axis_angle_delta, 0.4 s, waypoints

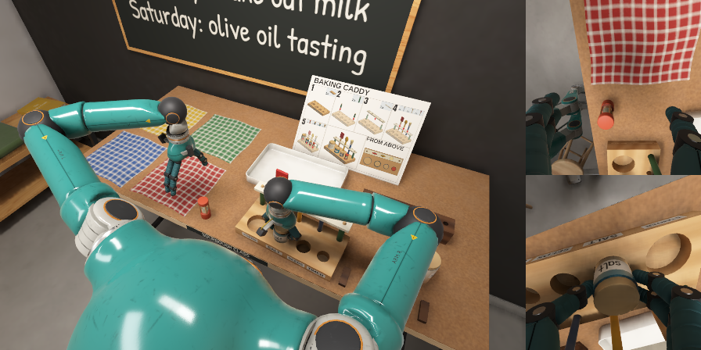R 398 13 66, 24 4 -97, 22 97 9, 43, tips 0 -30 145, 12 30 147, -12 30 147. L 380 338 146, -1 0 -100, 100 -8 -1, 126, tips 0 75 145, 12 -74 147, -12 -74 147. Base. Camera -83 -200 828, 61 35 -71, 50 -86 0

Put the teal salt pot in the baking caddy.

right gripper: 5.0; thumb: 0.0 -0.4 0.0; index: 0.0 0.4 0.0; middle: 0.0 0.4 0.0
left position: 0.0 0.0 0.0
base: 0.0 0.0 0.0
